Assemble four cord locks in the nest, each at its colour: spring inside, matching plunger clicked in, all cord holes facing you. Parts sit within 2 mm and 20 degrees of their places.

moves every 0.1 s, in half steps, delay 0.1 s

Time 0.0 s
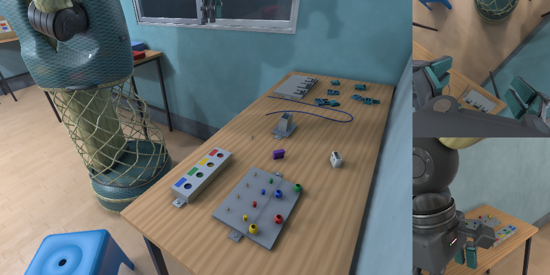C535 R502535513499600500526500597112e410406481

hold
R500504489500506500500
R501508471500514500500
R505514448500522500500
R508520428500528500500
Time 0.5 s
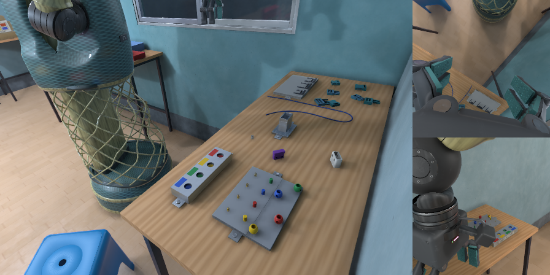C535 R503536508499600500533500594112e410406481

R509526415500532500500
R509530404500534500500
R510532397500534500500e513512467
R511532394499532498500e516514464
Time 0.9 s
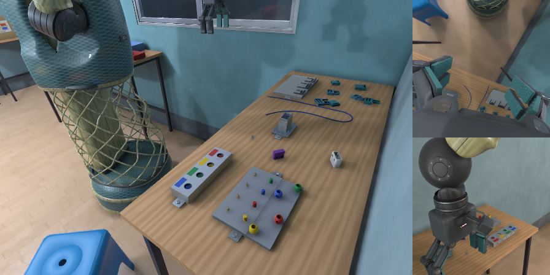C535 R504542489499600501555500584112e412407477

R511532392497532499500e514516466
R509530395498532501500e518518469
R510530397500532500500
R510530397499534498500
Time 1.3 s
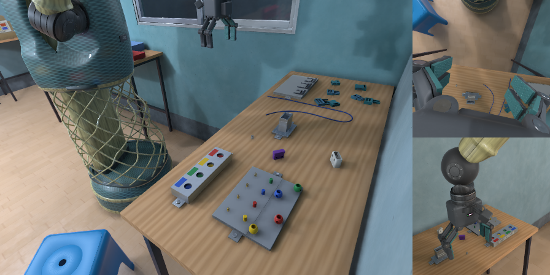C535 R507549466499600501573500568112e415411468

R509532395497534499500
R511530394498534501500
R510532397500532500500
R512532396497532499500e522530459
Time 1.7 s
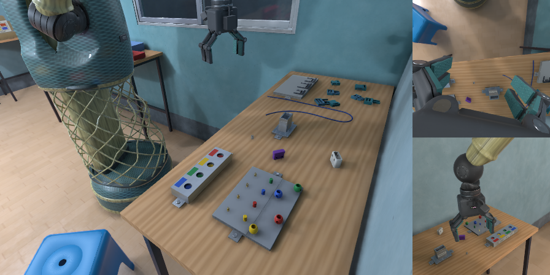C535 R509556442499600501588500547112e420416460

R509530395497534499500e522532459
R510530397500534500500
R510530397500532500500
R510532397497532499500
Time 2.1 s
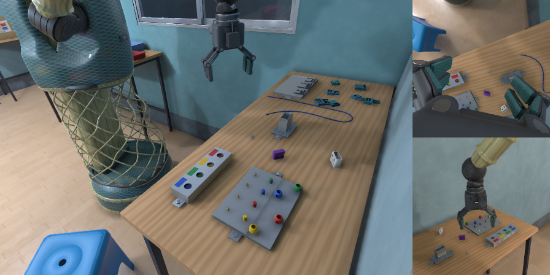C535 R511563419499600501597500523112e425424450

R510532397497532499500
R510530397497532499500
R509532395500534500500
R511532394500534500500e522552452
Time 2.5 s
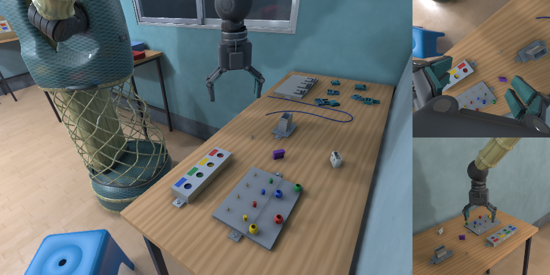C535 R513570396500600501600500499112e431433442

R511532394499534498500e519556451
R510530397497532499500e521558455
R509528404497532499500
R509524415497532499500
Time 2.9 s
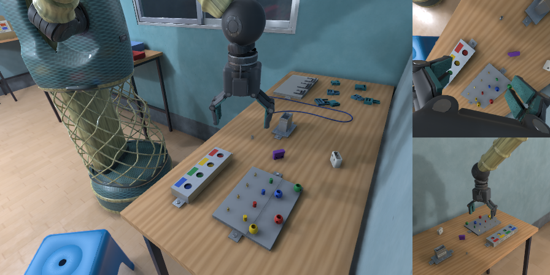C535 R515577373500600501596501473112e436446431

R507520432500528500500
R505514453499522498500
R502508473497514499500
hold
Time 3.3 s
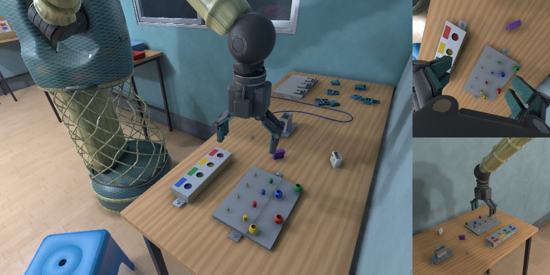C535 R516582359500600501589500455112e439456425

R501498502
hold
hold
hold
hold
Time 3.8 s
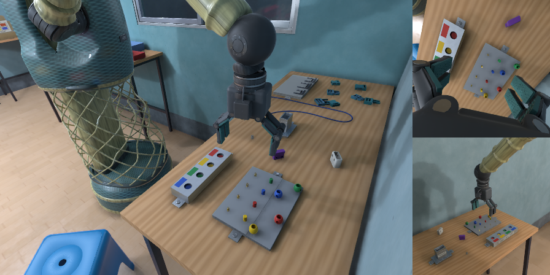C535 R516582359500600500589500454112e440457425

hold
R501498502
R501498502
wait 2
R503498490
R507498474
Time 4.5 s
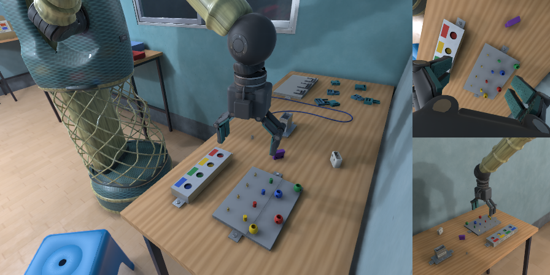C535 R516581359500600500589500454112e440457425

R514500454
R520500438500500500460
R526504420500502500460
R528508409500502500460
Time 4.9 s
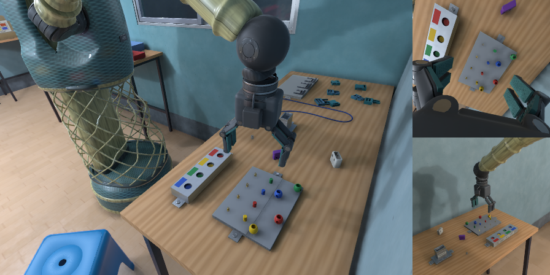C535 R520581348500600500589500454102e441464420

R528520409500500500460
R527534416500500500460
R521552435499500498471
R514568455
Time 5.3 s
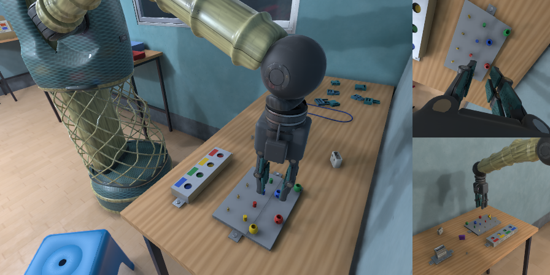C535 R526587329499600501589502454027e445488410

R507574474
R504572490
R502544499
R501514502
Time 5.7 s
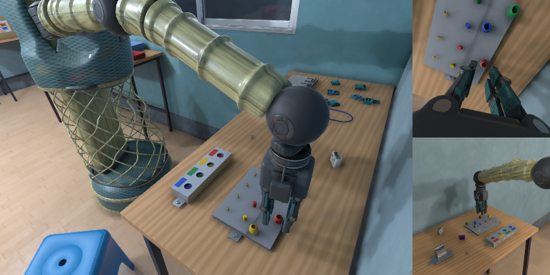C535 R527603324499600501589501454028e446511406

hold
hold
R501508502
R500518504
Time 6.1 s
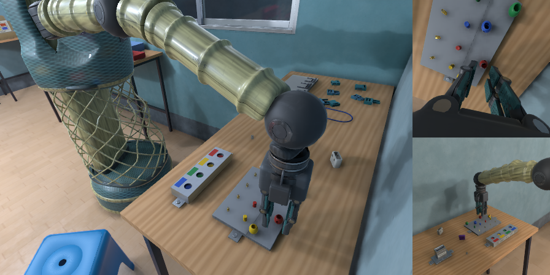C535 R527603324500600500589500454028e446512406

R500518504498502501500
R501512502
R501508502500500500500
hold
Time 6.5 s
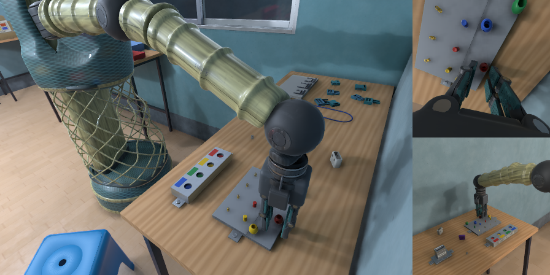C535 R527607324499600500589501453028e446514406

hold
R499498503500500500486
hold
hold
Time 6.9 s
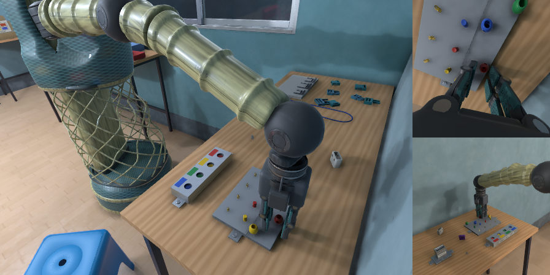C535 R527607324499600500589501454025e446514406

hold
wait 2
R500482500
R499466503500498500500
R497462508500488500500
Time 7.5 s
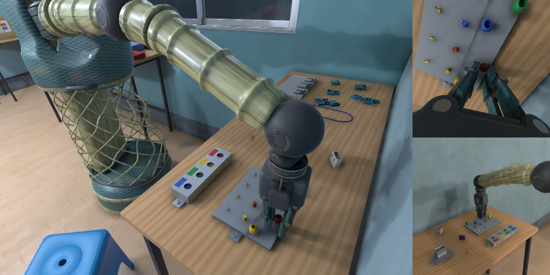C535 R527606324499600500589501454018e446514406

R495470515500478500500
R493478525500470500500
R486484536500466500500
R480486547498462501500
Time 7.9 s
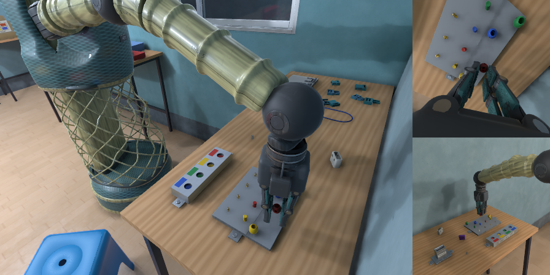C535 R526600327500600500594501467018e446503407

R479490554498462501500
R477494557500462500500
R477498555503462501500
R477498555501464502500
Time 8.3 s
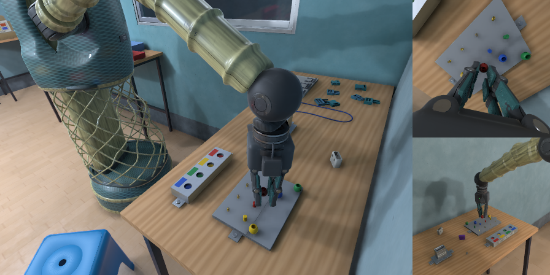C535 R522598338500600499600500495018e443484410

R477498555500464500500
R477496557500462500500
R476496557500462500500e477454501
R476498557501464502500
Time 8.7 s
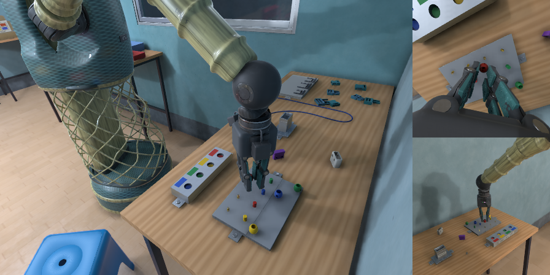C535 R517598349500600500597500523018e439472412

R477498557501464502500
R477498557500462500500
R476498557500462500500
R474498558501464502500
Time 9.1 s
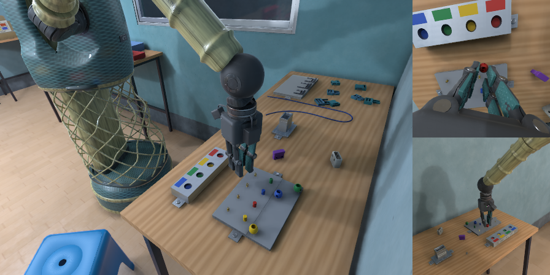C535 R512599362500600499587500550018e434463414

R476500559501464502500
R477502557500462500500
R480502551500464500500
R483506539501468502500
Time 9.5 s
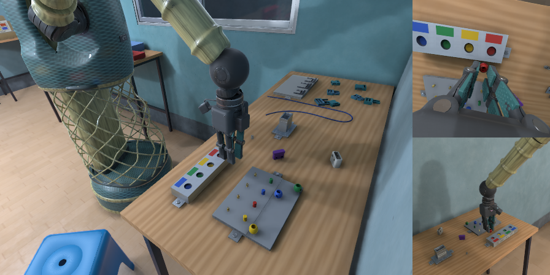C535 R506599374500600499569501572018e431456415

R490508528501474502500
R494510517502484499500
R497508508502494499500
R497506503500498500500
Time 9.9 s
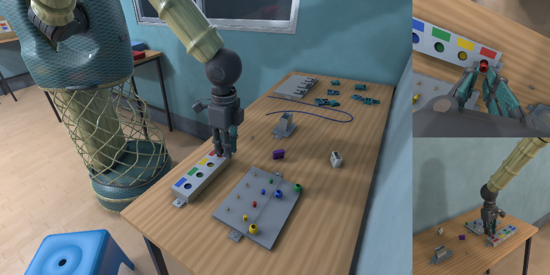C535 R504601380500600500554501584018e429454415

hold
hold
hold
hold
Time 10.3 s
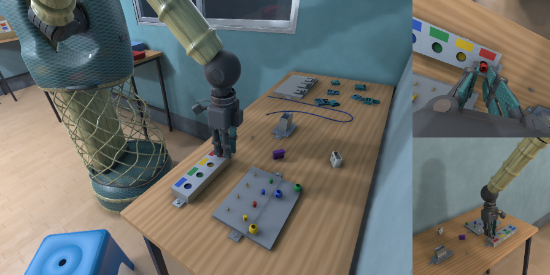C535 R503601381499600500553500585018e429455415

hold
R500504500
R500510500
R500512500
R500510500
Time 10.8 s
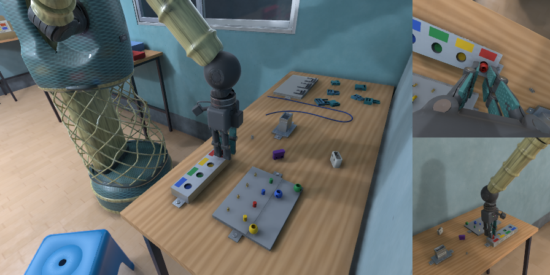C535 R503603381499600500553500585018e430455414

hold
hold
R499500503500500500510
hold
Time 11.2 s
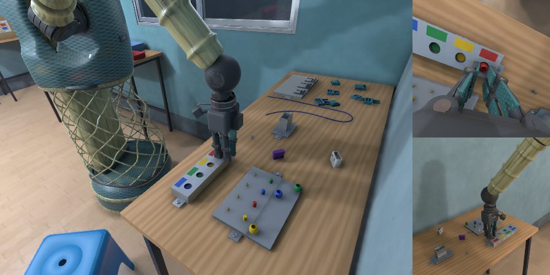C535 R503604381500600500553500585018e430456414

R500500500
hold
hold
hold
R499482503
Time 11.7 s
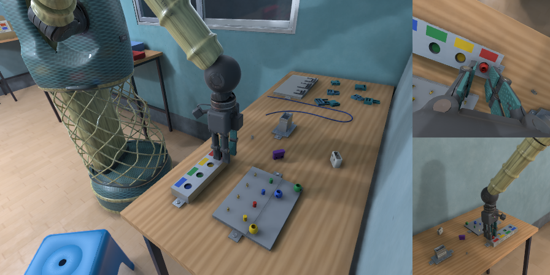C535 R503604380499600500553500585028e430456414

R500468500
R503466490500498500500
R506476478500494500500
R510486461500492500500
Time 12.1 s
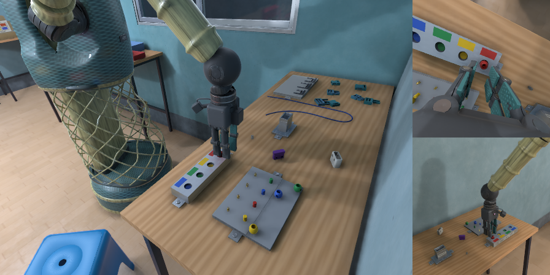C535 R504599380500600500553500585028e428454414

R514490445500492500500e490526470
R517494431500490500500e492538464
R522496420500490500500e496546463
R522498416498492501500e501552465
